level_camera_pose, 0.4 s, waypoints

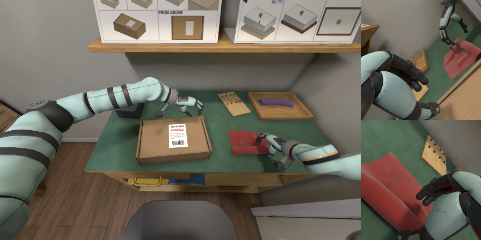R 351 483 226, 0 100 9, -6 -9 99, 50, tips 13 8 104, 18 71 105, 3 71 105. L 61 393 341, 39 92 2, -92 39 -3, 29, tips 12 -19 104, 18 -60 105, 3 -60 105. Base. Head 0 43. Camera 537, 0 79 62, 100 0 0
R588621306500600509494491599050t500500500i500500500m500500500 L515598335539592502408539497029t500500500i500500500m500500500 B500500500 E500500

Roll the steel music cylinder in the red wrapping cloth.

R586618305499599516496484599057t500498500i500503500m500503500 L515598335539592502408539496029t500499500i500501500 E499500
